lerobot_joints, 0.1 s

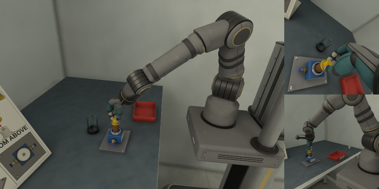R joints -62 25 -40 108 -28 40 87, 490 125 960, 0 0 -100, 77 -64 0, 11, tips 13 27 104, 18 52 105, 3 49 104. Torso joints 560. Base. Camera 362 699 1371, 5 -89 -46, -100 -8 5
{"j1.pos": -62.4, "j2.pos": 25.3, "j3.pos": -40.1, "j4.pos": 108.2, "j5.pos": -28.0, "j6.pos": 40.0, "j7.pos": 87.2, "grip.pos": 13, "thumb_x.pos": 12.6, "thumb_y.pos": 27.2, "thumb_z.pos": 104.1, "index_x.pos": 17.6, "index_y.pos": 51.5, "index_z.pos": 104.8, "middle_x.pos": 2.9, "middle_y.pos": 49.4, "middle_z.pos": 104.4, "t1.pos": 559.9, "forward.pos": 0.0, "left.pos": 0.0, "turn_left.pos": 0.0}

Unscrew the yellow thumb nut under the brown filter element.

{"j1.pos": -50.9, "j2.pos": 15.0, "j3.pos": -32.2, "j4.pos": 118.6, "j5.pos": -30.7, "j6.pos": 18.2, "j7.pos": 56.2, "grip.pos": 0, "thumb_x.pos": 15.7, "thumb_y.pos": 50.1, "thumb_z.pos": 94.4, "index_x.pos": 16.8, "index_y.pos": 37.5, "index_z.pos": 99.3, "middle_x.pos": 3.5, "middle_y.pos": 43.8, "middle_z.pos": 101.9, "t1.pos": 559.9, "forward.pos": 0.1, "left.pos": 0.0, "turn_left.pos": 0.0}
